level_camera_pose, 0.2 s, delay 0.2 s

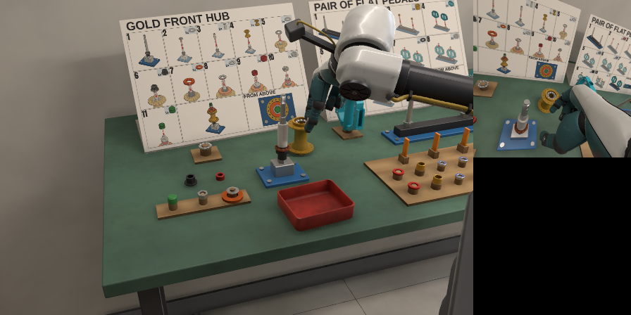R 124 344 739, -29 95 4, 13 0 99, 23, tips 15 20 124, 15 73 126, 6 43 74, -10 40 66, -22 39 60. Base. Camera 458, -2 50 87, 100 4 0
R531586435471595504513500599023t500500500i500500500m500500500r500500500l500500500 B500500500

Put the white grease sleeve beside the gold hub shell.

R519587433474597503510499600023
